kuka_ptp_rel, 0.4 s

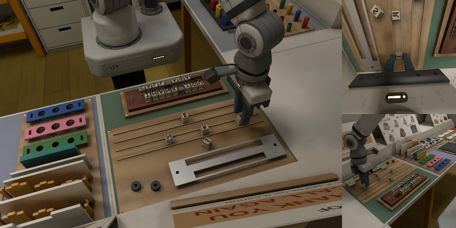R joints -27 33 102 0 45 115, 542 242 840, 0 0 -100, -100 -4 0, 26. Torso joints 415. Camera 921 -12 1349, -64 13 -75, 27 96 -6

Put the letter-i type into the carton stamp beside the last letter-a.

PTP_REL {A1 0.01, A2 0.77, A3 0.29, A4 0.00, A5 -1.09, A6 -0.01}
